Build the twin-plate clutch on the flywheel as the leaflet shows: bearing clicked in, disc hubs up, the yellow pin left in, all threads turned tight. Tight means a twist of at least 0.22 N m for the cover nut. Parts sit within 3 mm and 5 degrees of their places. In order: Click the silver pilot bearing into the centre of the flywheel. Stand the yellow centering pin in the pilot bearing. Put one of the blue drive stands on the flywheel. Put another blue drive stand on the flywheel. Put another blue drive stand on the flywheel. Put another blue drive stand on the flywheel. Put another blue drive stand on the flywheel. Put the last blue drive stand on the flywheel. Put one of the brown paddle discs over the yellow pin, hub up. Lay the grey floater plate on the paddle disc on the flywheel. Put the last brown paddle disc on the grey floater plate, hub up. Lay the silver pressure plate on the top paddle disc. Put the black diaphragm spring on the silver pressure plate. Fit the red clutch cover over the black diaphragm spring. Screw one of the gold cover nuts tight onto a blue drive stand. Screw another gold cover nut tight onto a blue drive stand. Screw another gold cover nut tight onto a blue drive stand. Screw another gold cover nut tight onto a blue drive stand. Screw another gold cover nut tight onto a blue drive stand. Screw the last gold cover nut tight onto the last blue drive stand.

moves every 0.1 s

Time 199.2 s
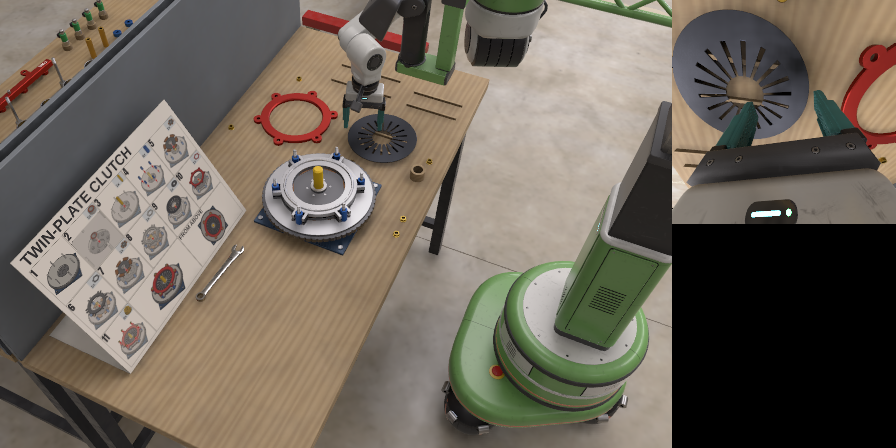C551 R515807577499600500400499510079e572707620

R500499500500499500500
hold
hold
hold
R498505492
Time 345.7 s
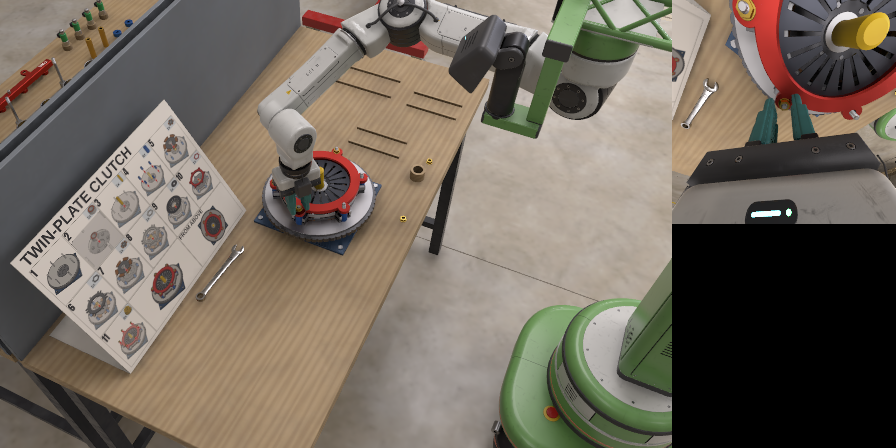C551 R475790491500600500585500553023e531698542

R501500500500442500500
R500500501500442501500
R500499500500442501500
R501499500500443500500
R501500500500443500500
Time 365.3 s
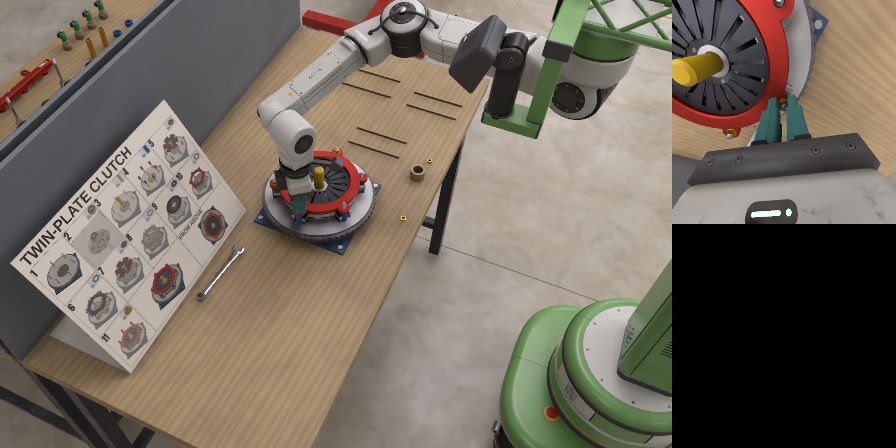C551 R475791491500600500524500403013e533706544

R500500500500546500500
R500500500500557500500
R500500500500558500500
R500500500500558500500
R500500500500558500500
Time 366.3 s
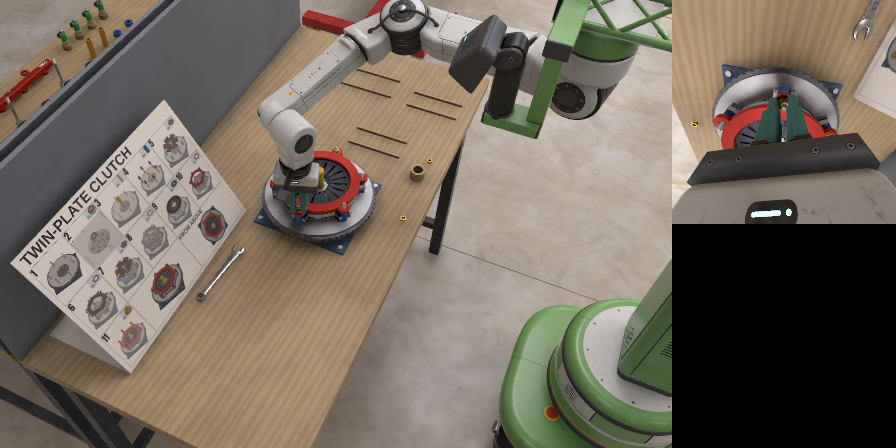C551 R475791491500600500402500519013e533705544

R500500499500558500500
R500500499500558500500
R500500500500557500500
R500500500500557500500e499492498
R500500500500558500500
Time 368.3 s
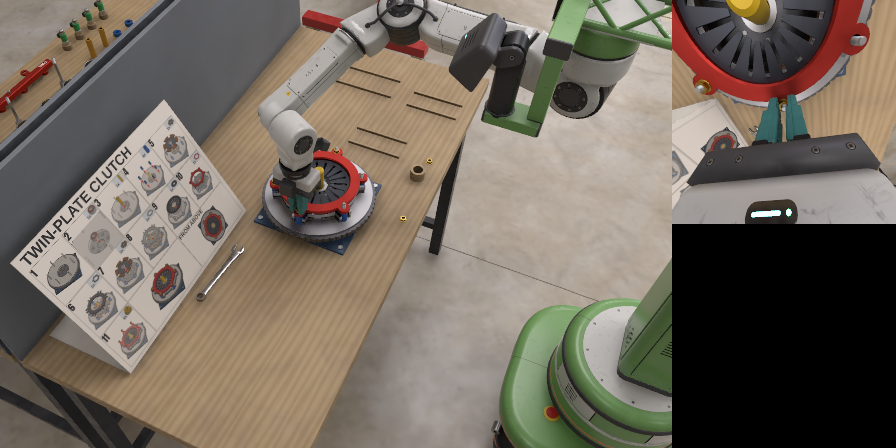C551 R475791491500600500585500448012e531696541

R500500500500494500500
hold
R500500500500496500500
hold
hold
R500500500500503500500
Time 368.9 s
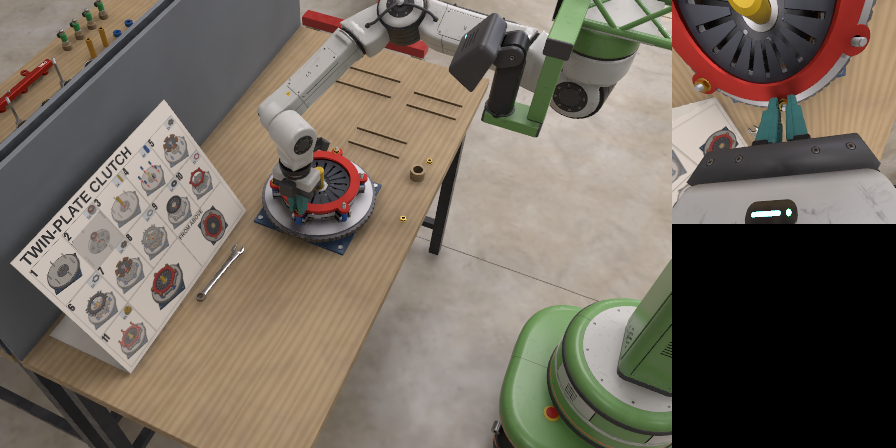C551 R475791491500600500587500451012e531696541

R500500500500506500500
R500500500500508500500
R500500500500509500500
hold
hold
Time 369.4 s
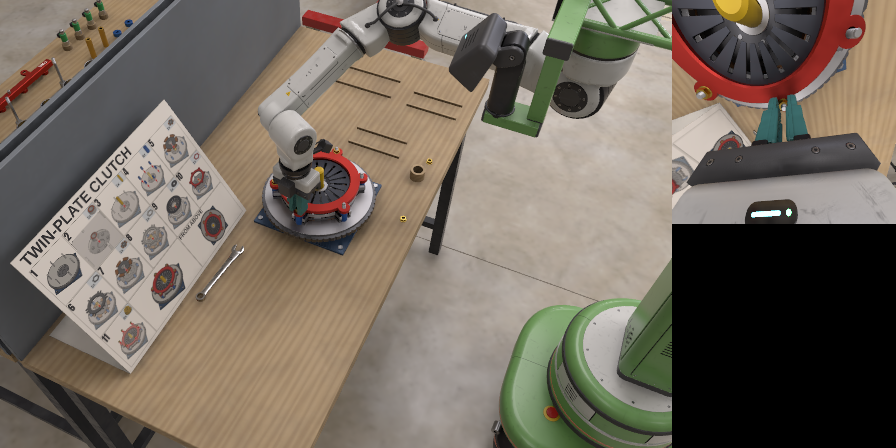C551 R475791491500600500582500443012e530696541

hold
R500500500500502500516
hold
hold
hold
hold
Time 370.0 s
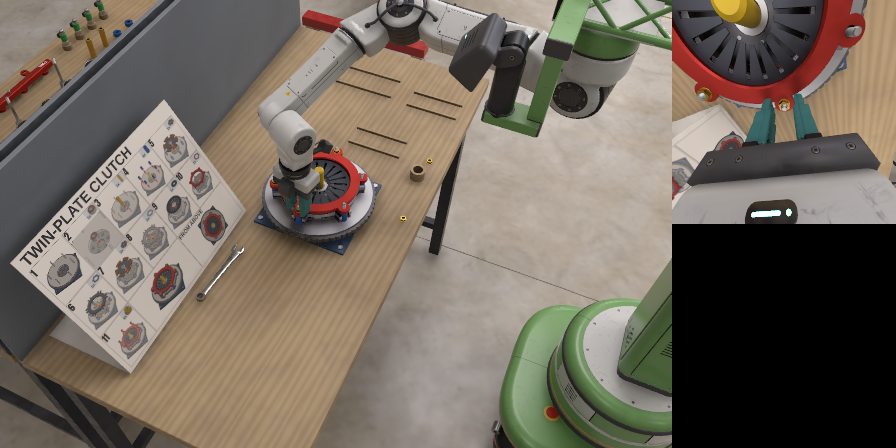C551 R475791491500600500581500442028e530696540

hold
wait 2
R501488500
R502475500500498500500
R507463501500492500500
R513462503500484500500
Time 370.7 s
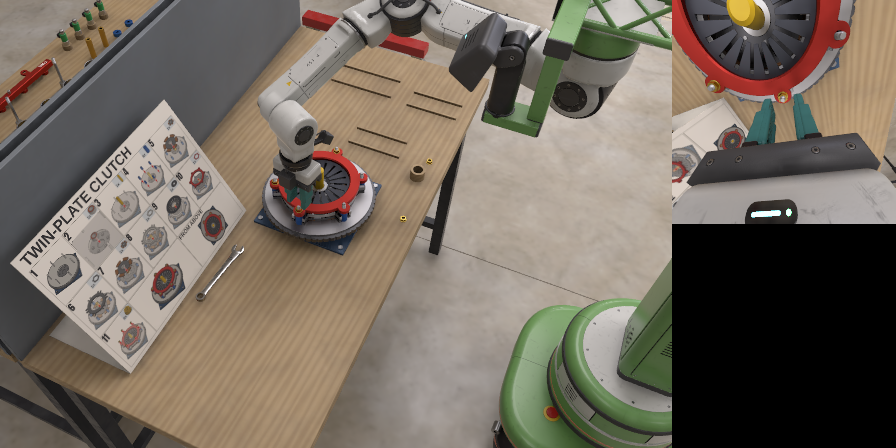C551 R476782491500600500584500446028e532690542

R521475505500475500500
R527493505500468500500
R529504506500465500500
R530506506500464500500
R530507506500464499500
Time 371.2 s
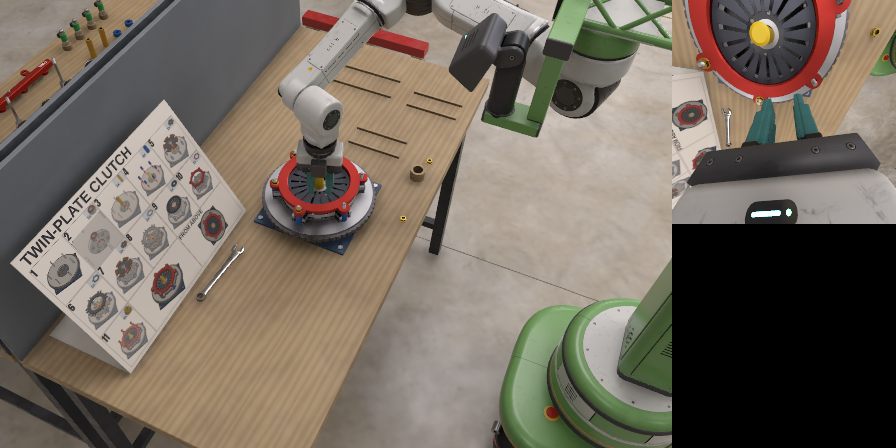C551 R490778494499600500600501498028e539685551

R530507505500464499500
R530507505500465500500
R530507506500465500500
R530507506500464500500
R530507506500464499500
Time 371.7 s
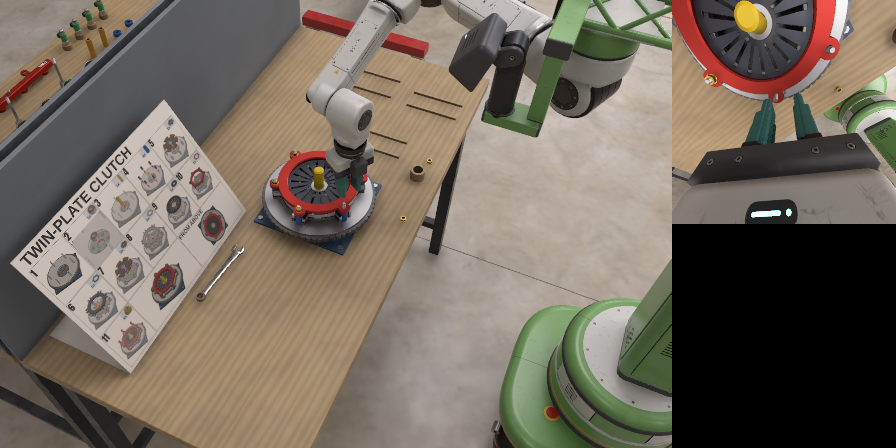C551 R505782497499600500580500560028e545685559

R530507506500464499500
R530507506500464500500
R530507506500464500500
R530507505500465500500
R530507506500465500500
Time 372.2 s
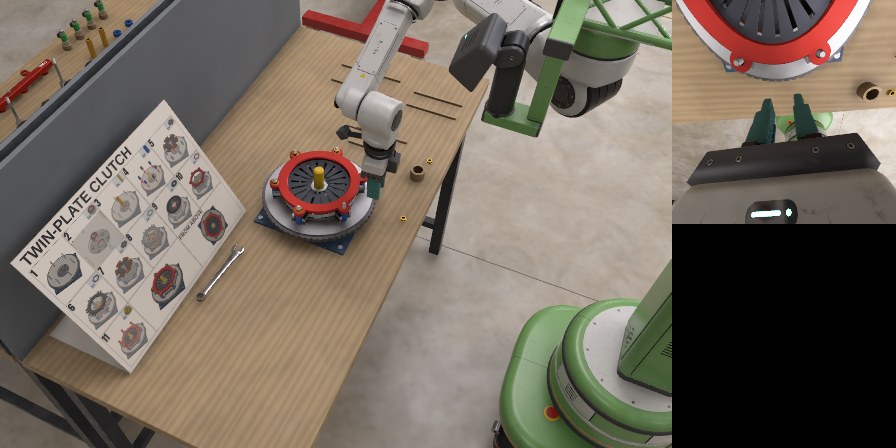C551 R521785500500600500528500596028e552685565

R530507506500464500500
R529509506500464500500
R528513505500465500500
R523521504500466500500
R518529503501468499500
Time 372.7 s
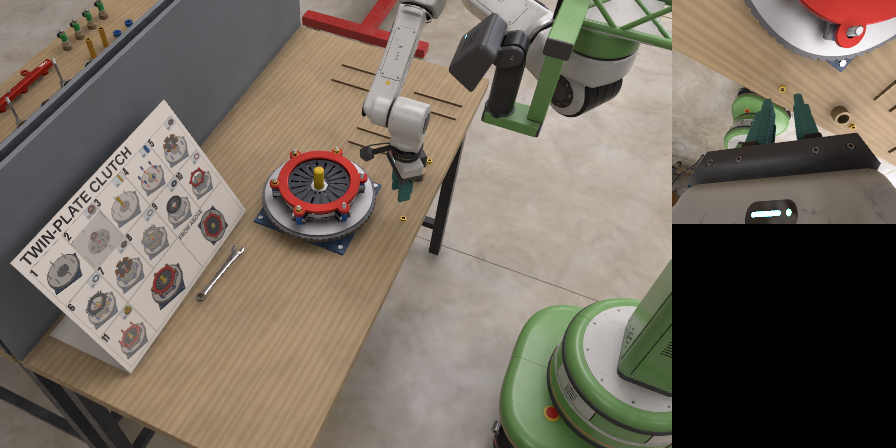C551 R536792503499600500464500593028e556687568

R510533501500474500500
R505532501500481500500
R502525501500488500500
R501517500500492500500
R500508500
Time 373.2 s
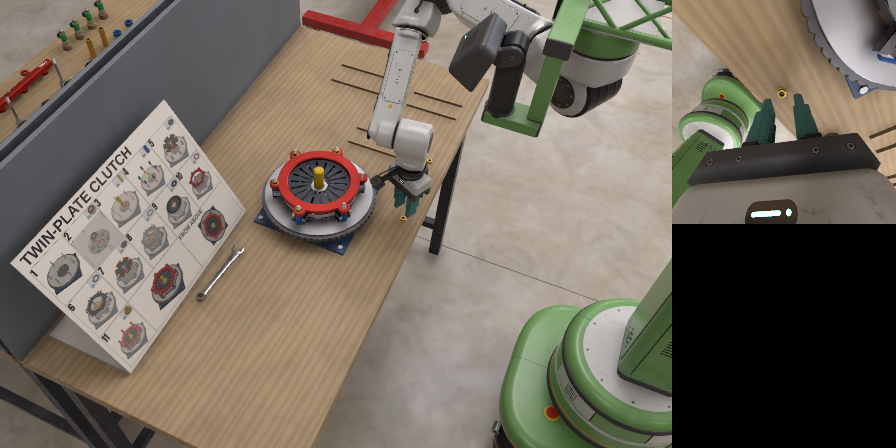C551 R539807503500600500436500577028e552696567

hold
hold
hold
R499503499500507500500
R499506498500514500500
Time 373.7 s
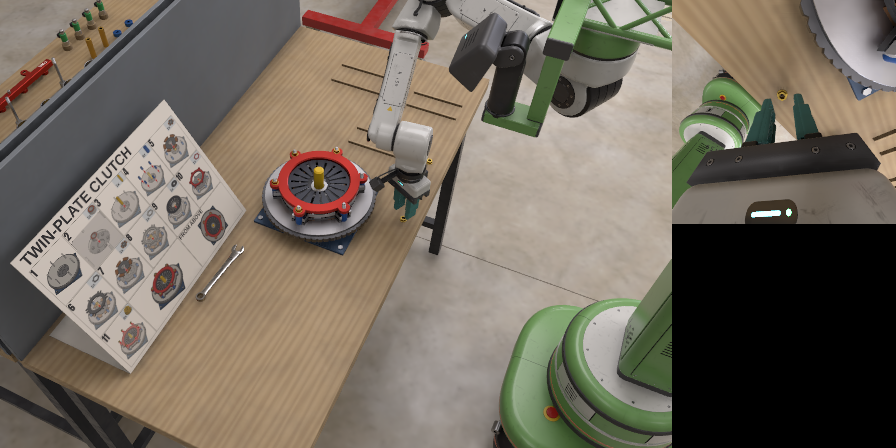C551 R538808503500600500440500580028e552697567

R499509498501518500500e498513500
R499510498501518500500e499514499
R500511498500513500500e500513500
R500511499500506500472
R500507500
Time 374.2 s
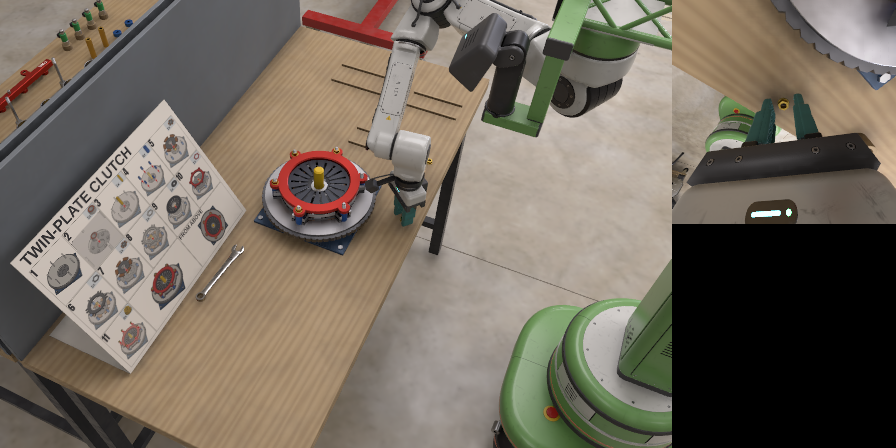C551 R538814502500600500459500591028e552704566

hold
R500499500500500500500
hold
hold
hold
hold
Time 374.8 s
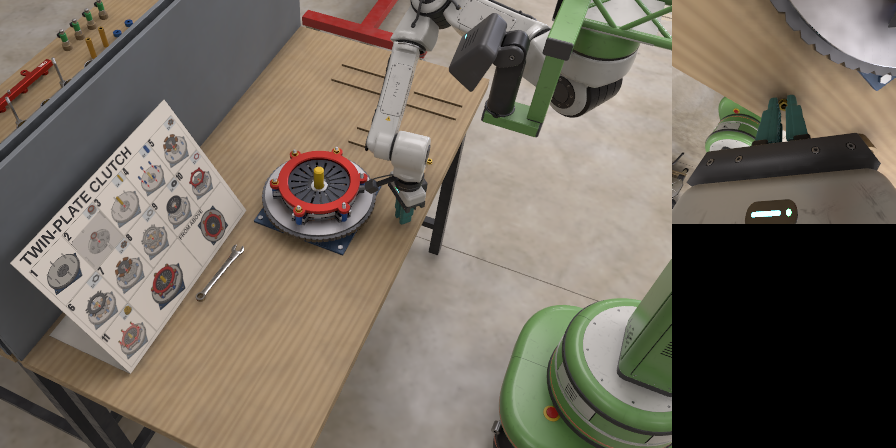C551 R538814502500600500459500591012e552704566

R501493500500494500500
R500485500500487500500
R499475500500479500500
R498470501500472500500
R496471503500466500500
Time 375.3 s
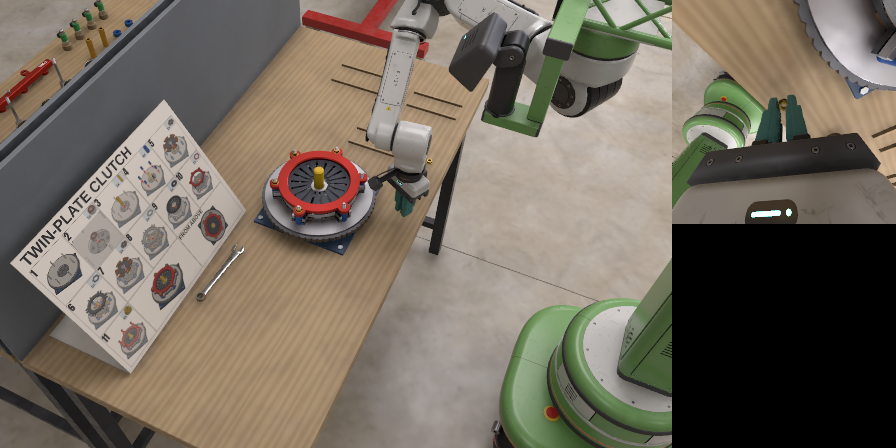C551 R537804503500600501435499576012e551694565

R493477504500463499500
R490484505500463499500e504482501
R488488507500463500500e508494505
R487490508500463500500e508494506
R487491508500462500500e504490501
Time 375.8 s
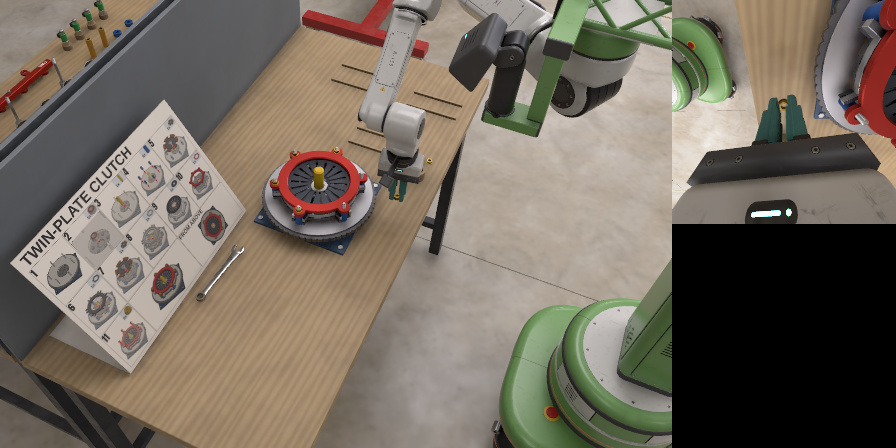C551 R532796506500600501402500520012e553685566

R486491508500462500500
R487491507500462500500e506496504
R487491507500463500500e509504508
R487491508500463500500e509502508
R487490508500462500500
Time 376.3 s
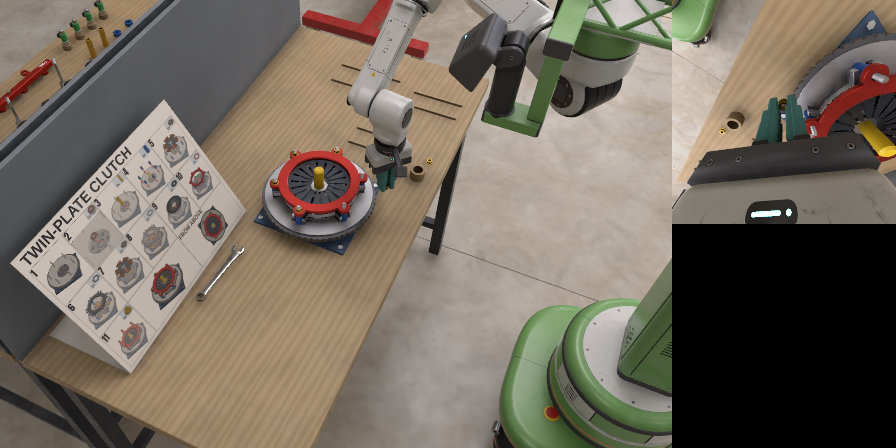C551 R525791510500600500411500454012e556683568

R487490507500462500500
R487491507500462500500
R487491508500462500500
R487491508500462500500
R487490507500463500500
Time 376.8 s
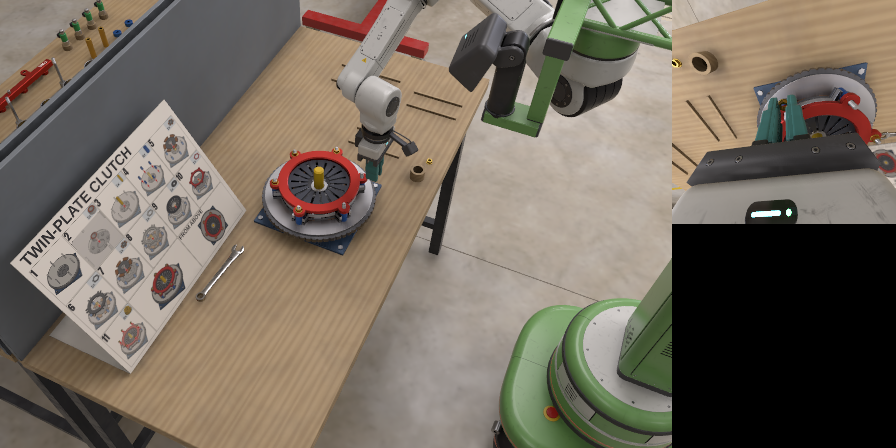C551 R518786514500600500461500408012e558681569

R487490507500463500500
R488491507500463500500
R490496506500467500500
R492501504500472500500
R496506503500480501500
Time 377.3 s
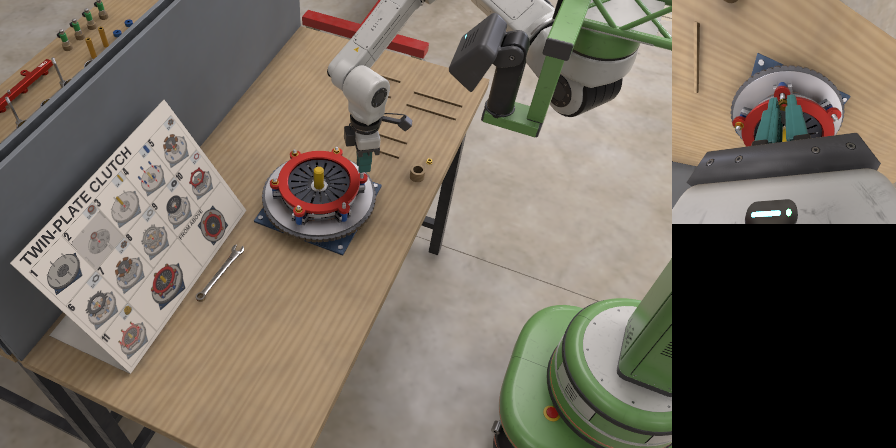C551 R513783517500600500521500402012e559682570

R499508501500488501500
R500505500500494500500
R500502500
hold
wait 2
R500500500
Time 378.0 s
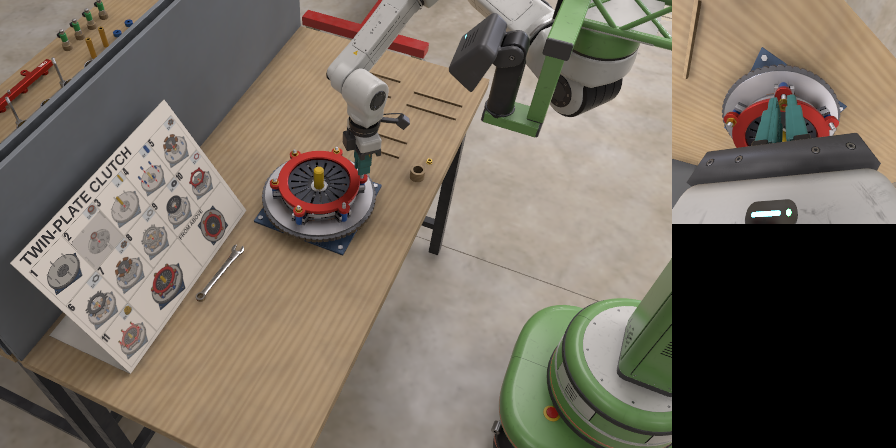C551 R512786517500600499532499405012e559684570

R501502501501500500500
R501504501
R500504500
R500504500
R500505500
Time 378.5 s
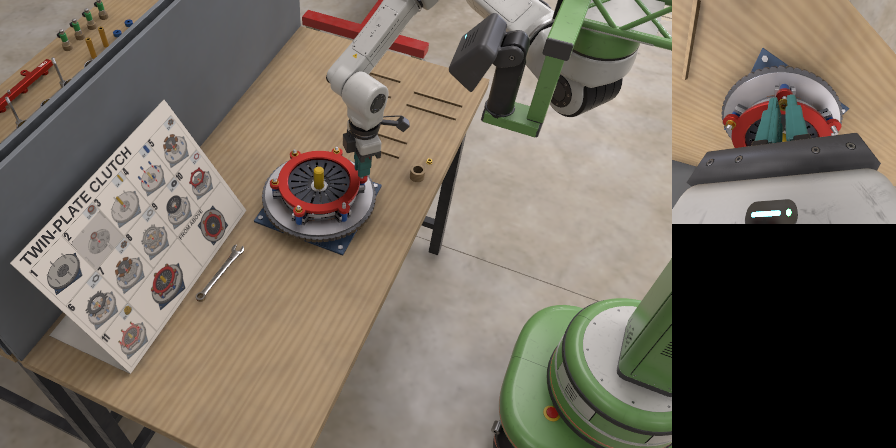C551 R512788517500600500532500405012e558685570

R500505500
R501505500
R501503500
hold
hold
hold
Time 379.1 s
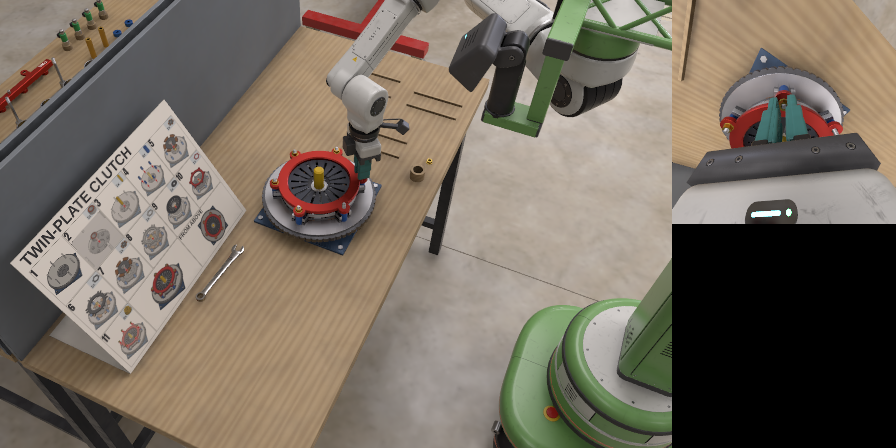C551 R512790517500600500532500405012e558686570

R501500501500523500500
R501500501500547500500
R501500501500557500500e498494497
R501500501500558500500
R501500501500559499500
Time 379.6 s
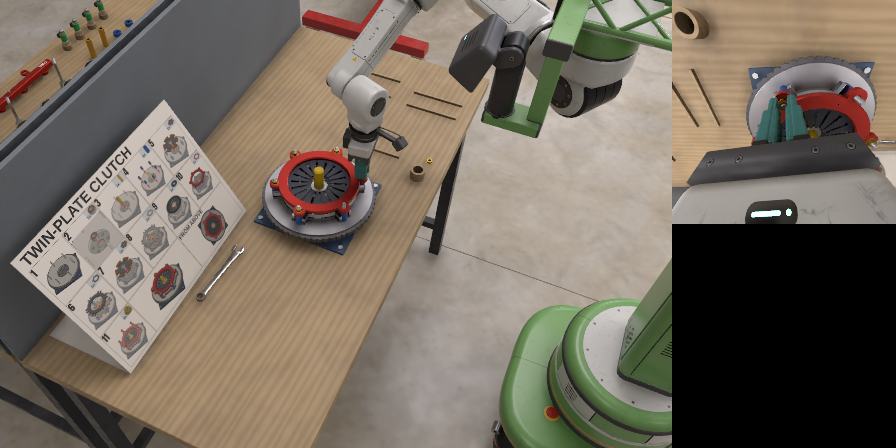C551 R512790517499600500461500408012e557685569

R501500501500559499500
R501500501500558500500
R501500501500558500500
R501500501500559500500
R501500501500559500500
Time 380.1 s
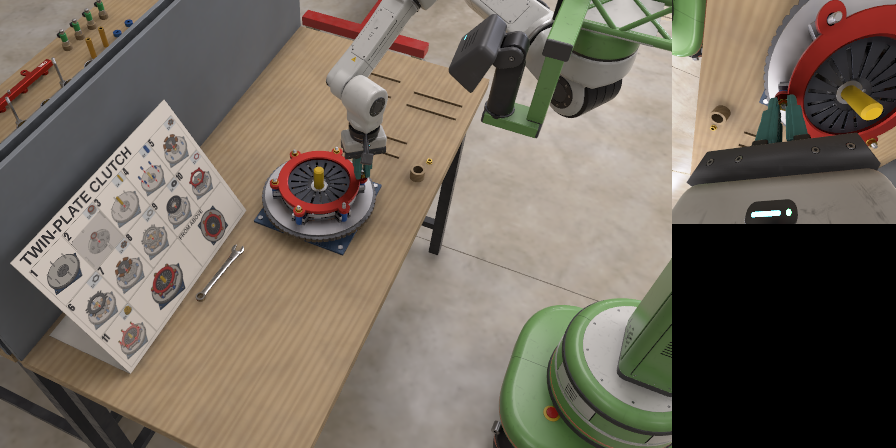C551 R512790517500600500401500488012e556683568

R501500501500559500500
R501500501500558500500
R501500501500558500500e501502502
R501500501500559499500
R501500501500559499500
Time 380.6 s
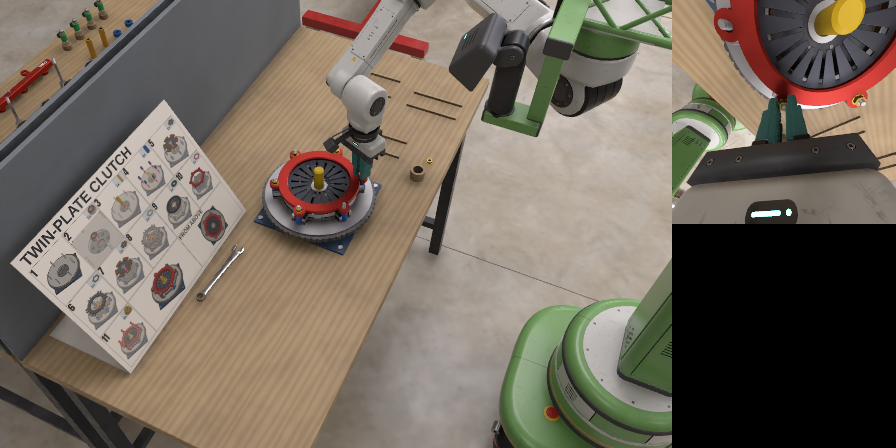C551 R512790517500600500440500580012e556683568

R501500501500559500500
R501500501500558500500
R501500501500558499500
R501500501500559499500
R502500501500559499500e503508504
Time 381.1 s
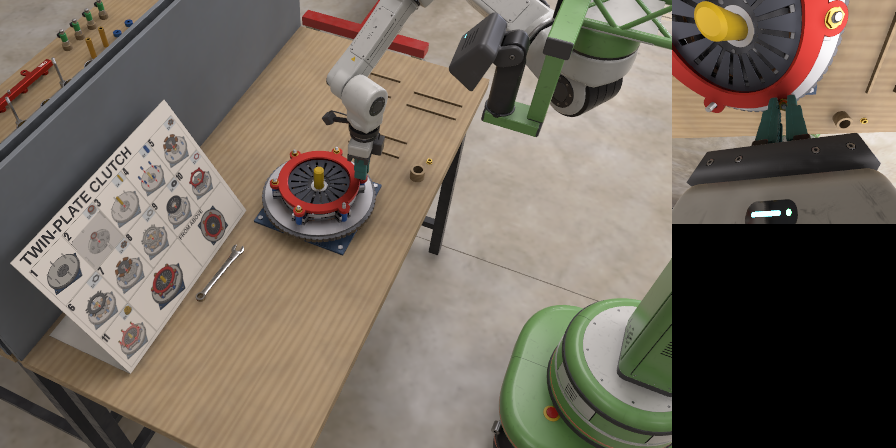C551 R512790517500600499539501592012e555681567

R501500501500559499500
R501500501500558500500e502504502
R501500501500558500500
R501500501500556499511
R501500501500547499500
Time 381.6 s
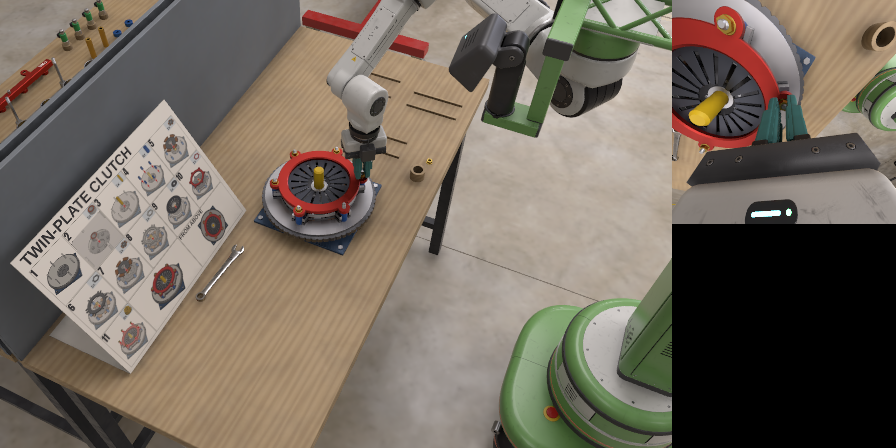C551 R512790517500600500599500513012e556682568

R501500501500531500500
R501500501500496500500
R501500501501462500500
R501500501501445500500
R501500501501442500500
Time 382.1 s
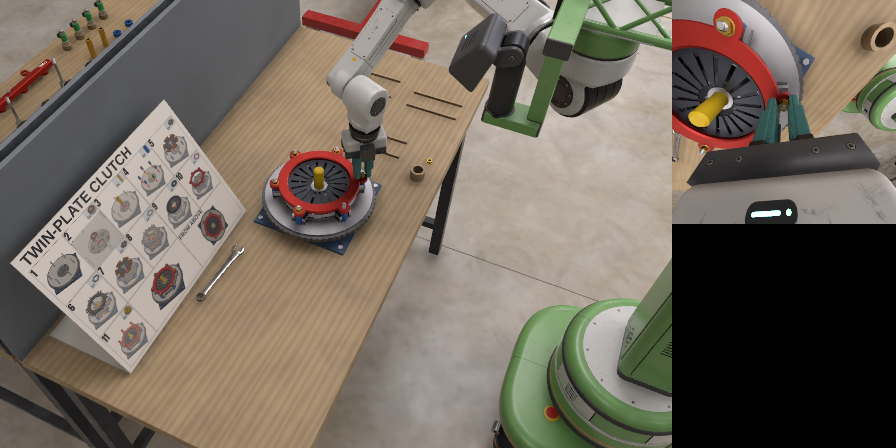C551 R512790518500600500595500532021e556683568

R500500499500442500500
R500500499500442500500
R500499500500442500500
R500499500500442500500
R500500500500442500500
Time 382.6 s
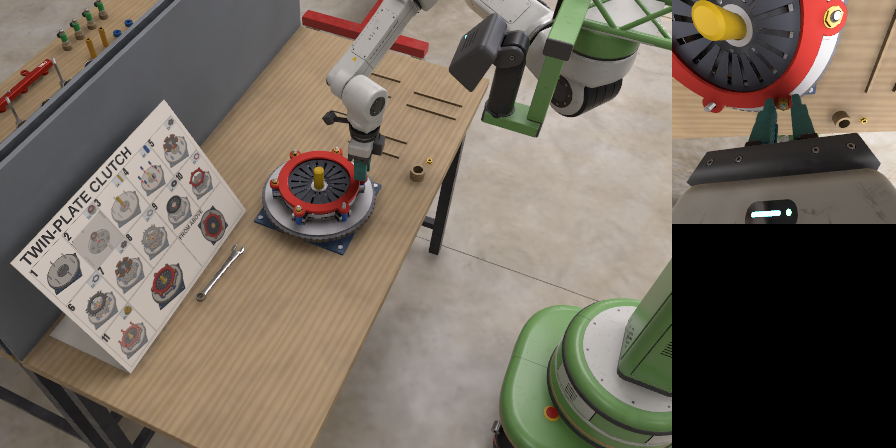C551 R512790517500600500519500598023e557685569

R500500500500442500500
R501500500500442500500
R500499500500442500500
R500499500500442500500
R500500500500442500500
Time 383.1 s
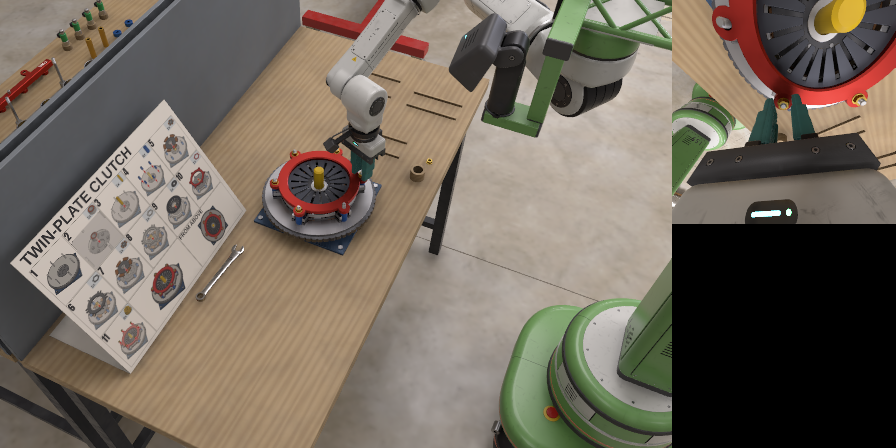C551 R512790518500600500424500565023e558687570

R501500500500442500500
R500500500500442500500
R500500500500442500500
R500500500500442500500
R500499500500442500500
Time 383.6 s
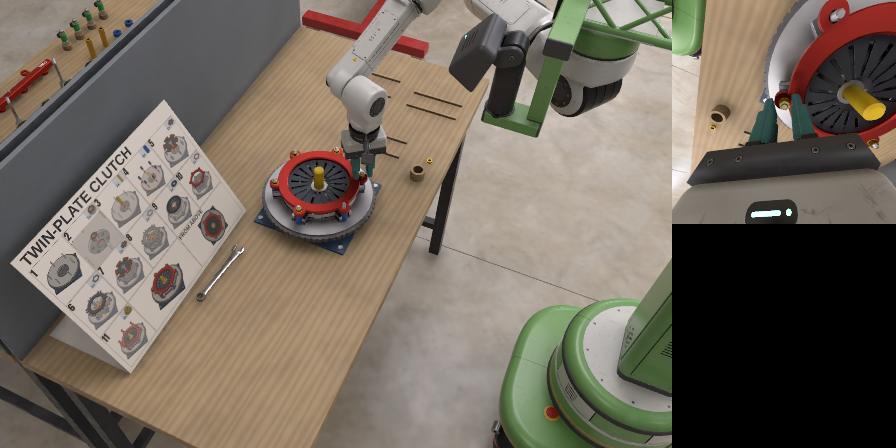C551 R512790518500600500406500467023e558688571

R500499500500443500500
R500500500500443500500
R501500500500442500500
R501499500500442500500
R500499500500444500477
